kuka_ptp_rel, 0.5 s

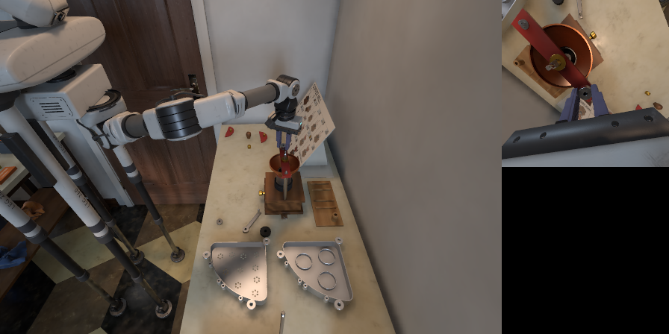R joints 36 112 -101 86 -67 82 163, 803 64 232, -1 -1 -100, -89 46 1, 22. Torso joints 668. Base. Camera 720 -667 786, -4 74 -67, 100 1 -5

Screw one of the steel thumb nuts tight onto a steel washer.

PTP_REL {A1 0.11, A2 0.17, A3 -0.09, A4 0.19, A5 0.12, A6 -0.34, A7 2.13}
GRIP(33.3)
